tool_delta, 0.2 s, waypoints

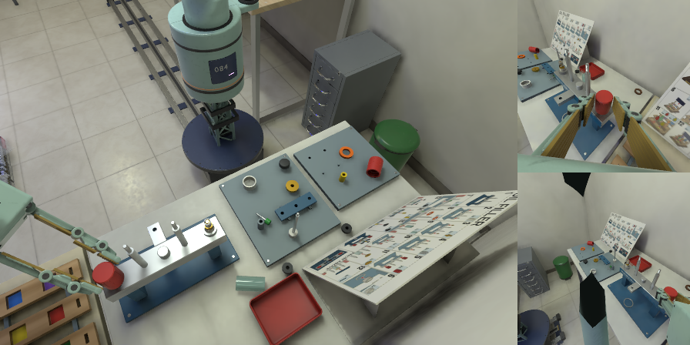R -310 589 163, 75 60 -27, -34 1 -94, 47. Base. Camera 764, 0 83 56, 100 0 0

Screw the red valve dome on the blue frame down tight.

R505499498500482500500
